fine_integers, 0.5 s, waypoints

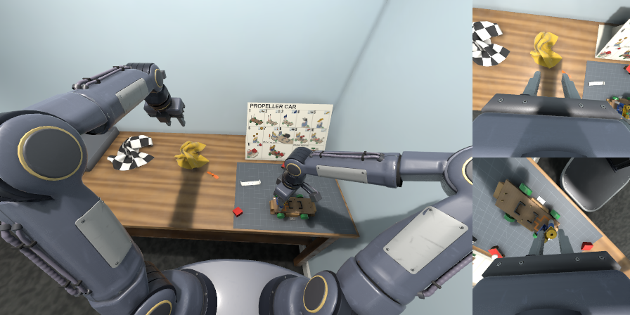R 383 -163 123, 0 0 -100, -71 70 0, 28. L 569 254 331, 41 0 -91, 0 -100 0, 43. Base. Camera 51 4 728, 66 3 -75, 5 -100 0
38284,-16339,12256,12065,-28959,-27,2781,56859,25365,33103,30720,22,6530,4343,0,0,0

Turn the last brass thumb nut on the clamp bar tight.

38260,-16307,12222,10,-31392,-24,1281,56864,25361,33102,30715,24,6520,4343,0,-4,0
